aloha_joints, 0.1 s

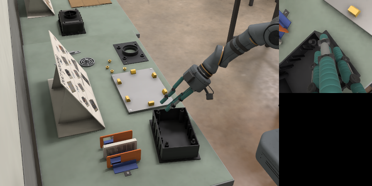R joints 57 -96 55 85 69 30 -114, 521 333 88, 13 65 -75, 98 -20 0, 30. Torso joints 828. Base. Camera -468 826 998, 74 -28 -61, -33 -94 2
[0.997, -1.679, 0.952, 1.479, 1.201, 0.518, -1.989, 0.24, 0.828, 0.000, 0.000, 0.000]

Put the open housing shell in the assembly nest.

[1.038, -1.717, 1.022, 1.431, 1.252, 0.511, -2.041, 0.24, 0.828, 0.000, 0.000, 0.000]
